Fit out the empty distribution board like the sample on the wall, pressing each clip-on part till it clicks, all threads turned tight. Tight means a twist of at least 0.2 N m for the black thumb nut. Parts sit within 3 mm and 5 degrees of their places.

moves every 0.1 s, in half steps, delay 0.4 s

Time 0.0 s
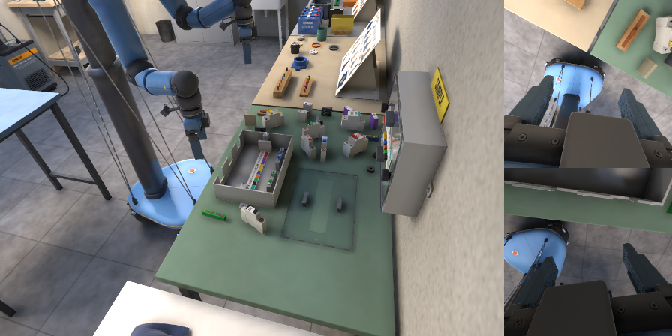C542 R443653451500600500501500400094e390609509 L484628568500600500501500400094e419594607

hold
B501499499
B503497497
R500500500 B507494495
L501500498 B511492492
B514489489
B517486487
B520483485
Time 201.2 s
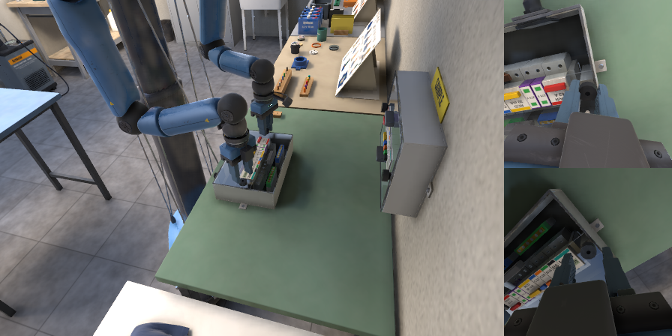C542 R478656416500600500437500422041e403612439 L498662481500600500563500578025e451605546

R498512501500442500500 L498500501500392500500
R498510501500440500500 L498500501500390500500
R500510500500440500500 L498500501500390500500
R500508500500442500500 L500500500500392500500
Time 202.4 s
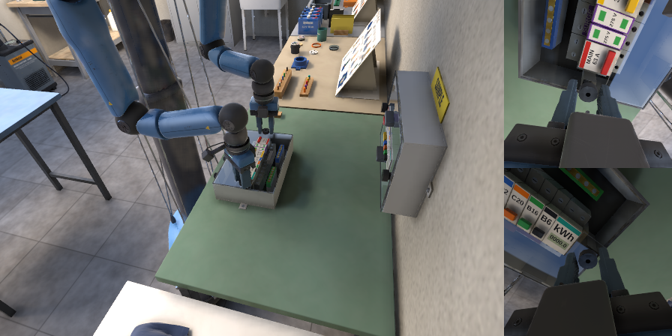C542 R478662416500600500562500422032e402613440 L498663480500600500400500497031e451605546

R500500500500442500500 L500498500500392500500
R500498500499442498500 L500500500500392500500
R500498500499440498500 L500500500500392500500
R498500501500440500500 L500500500500392500500
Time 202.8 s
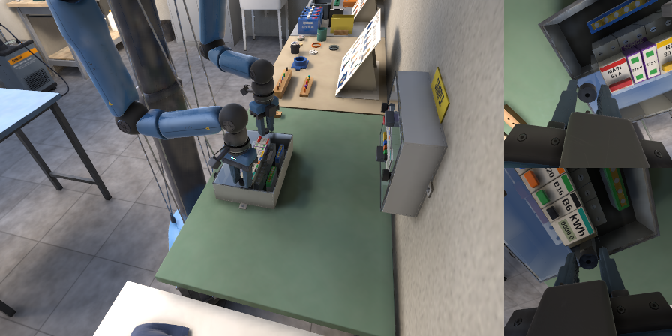C542 R478663416500600500590500457032e402613440 L498663480500600500434500425031e451605546

R500500500500442500500 L500500500500390500500
R500500500500442500500 L500500500500390500500
R500500500500440500500 L500498500500392500500
R500500500500440500500 L499498502500392500500
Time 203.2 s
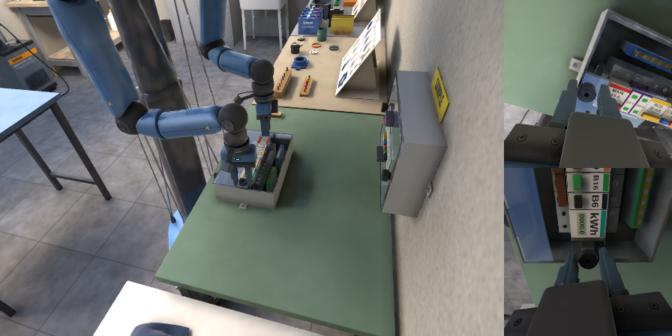C542 R478662416500600500600500501032e402613440 L498663480500600500510500400031e452606545

R500498500500442500500 L498500501500392500500
R500498500500440500488 L500500500500390500488
R500500500500440500500 L500500500500390500500
R500500500500452500500 L500500500500406500500
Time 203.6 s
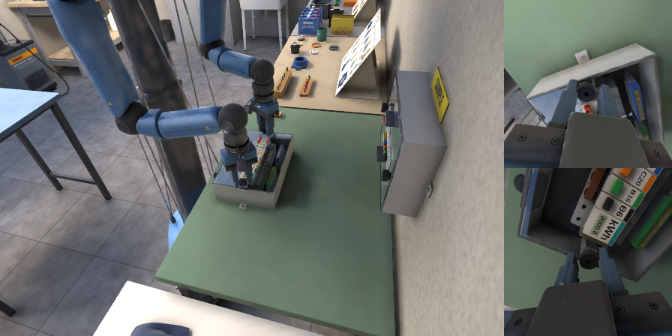C542 R478663416500600500590500544032e402613440 L498663480500600500580500439031e452606545

R500500500500512500500 L500500500500484500500
R498500501500576500500 L502500499499564498500
R498500501500604500500 L502500499499602498500
R498500501500608500495 L502500499500610500500
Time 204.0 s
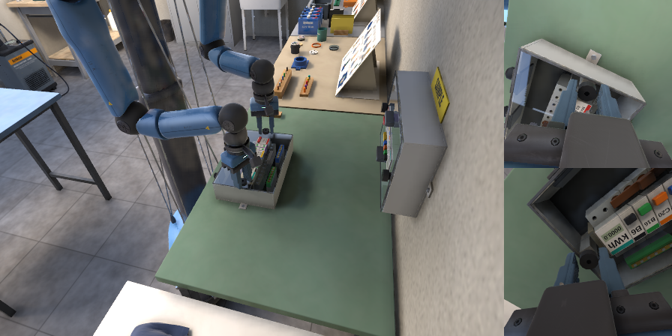C542 R478663416500600500562500578028e402613440 L498663481500600500599500516027e451606545

R498500501500610500500 L502500499500612500500
R500498500500610500500 L502500499498612499500
R500498500501610502500 L502498499498610499500
R500498500500610500500 L502498499500610500500
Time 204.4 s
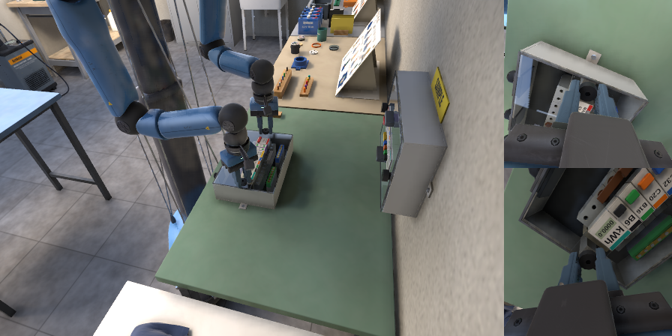C542 R478663416500600500593500536024e402613440 L498663481500600500596500473025e451606545

R500498500500608500500 L502498499499610498500
R500498500500608500500 L502498499499610498500
R500498500500608500500 L502498499500610500500
R500498500500610500500 L502498499500610500500
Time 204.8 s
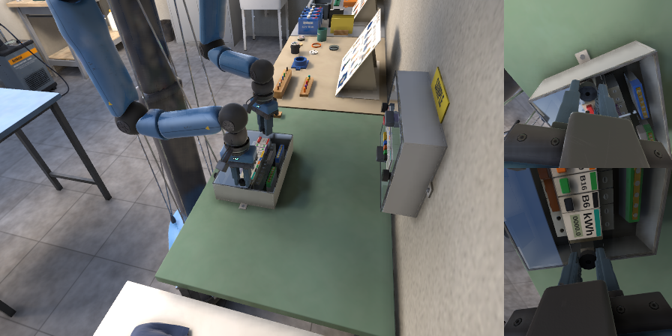C542 R478663416500600500590500455024e402613440 L498663481500600500545500411025e451605546

R500498500500610500500 L502498499499610498500
R500498500500608500500 L501498498500610500500
R500498500500608500500 L501498498500608500500
R500498500500608500500 L501498498498608501500
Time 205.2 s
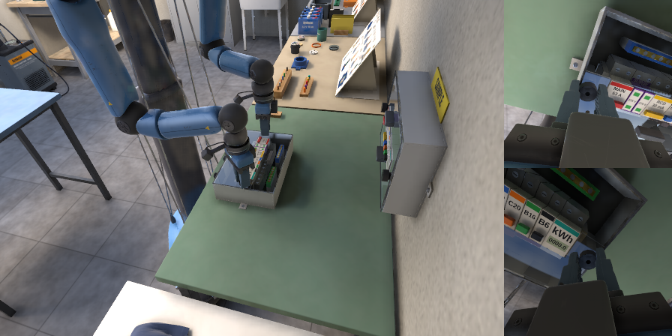C542 R478663416500600500528500404024e402613440 L498663481500600500465500406025e451605546

R500498500500610500500 L501498498498610501500
R500498500500610500500 L501498498498610501500
R500498500500608500500 L501498498498608501500
R500498500500608500500 L501498498498608501500
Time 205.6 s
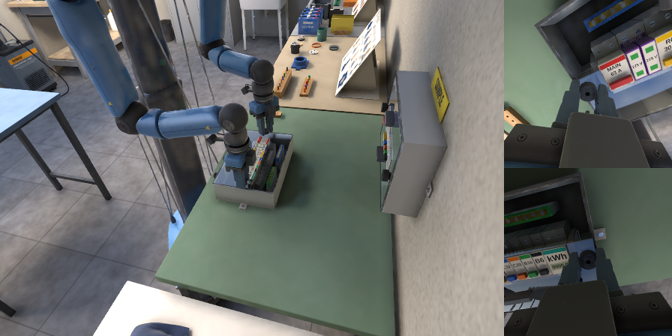C542 R478663416500600500449500414024e402613440 L498663481500600500407500462025e451605546

R500498500500608500500 L501498498500608500500
R500498500500610500500 L501498498500610500500
R500498500500610500500 L501498498498610501500
R500498500500608500500 L499498498498608501500
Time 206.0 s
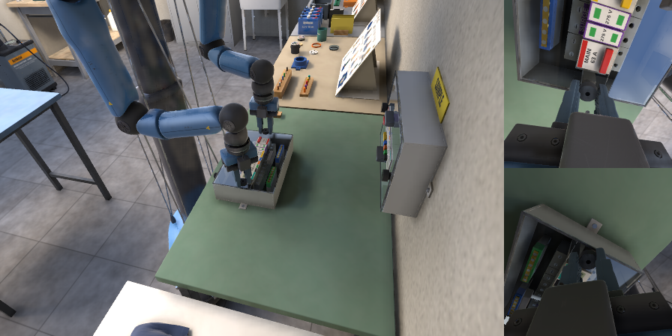C542 R478663416500600500402500479024e402613440 L498663481500600500409500542025e451605546

R500498500500608500500 L499498498500608500500
R500498500500608500500 L499498498500610500500
R498498501500608500500 L499498498498608501500
R498498501500602500510 L500498500498600501510
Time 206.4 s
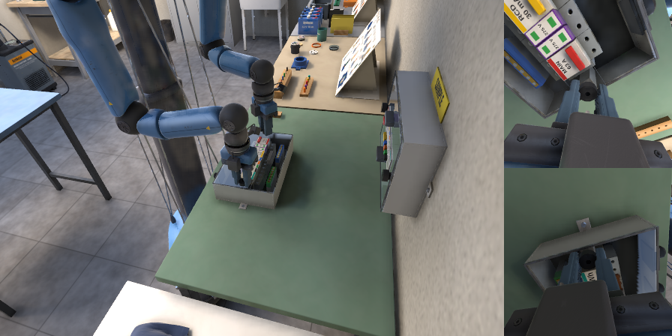C542 R478663416500600500418500557024e402613440 L498663481500600500469500595025e451605546

R498498501500562500508 L500498500500562500506
hold
L500498500
L500500500498498501500
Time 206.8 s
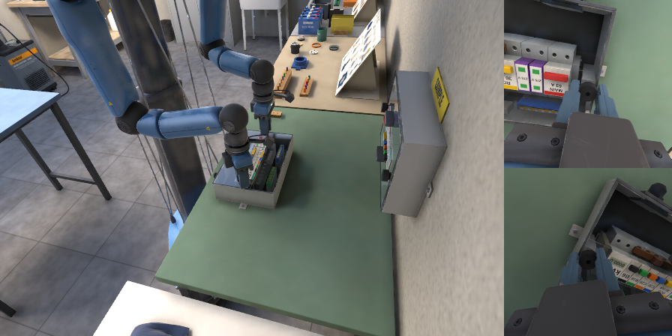C542 R478663416500600500485500599024e402613440 L498663481500600500548500588025e451605546

hold
L498500501
hold
hold
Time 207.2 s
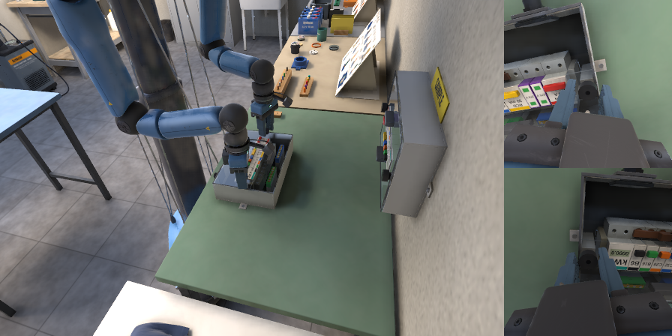C542 R478663416500600500503500600032e402613440 L498663480500600500563500578031e451606545

hold
R500498500500454500500 L500498500500454500500
R500498500500408500500 L500498500500408500500
R500498500500392500500 L500498500500392500500
R500500500500392500500 L500498500500392500500
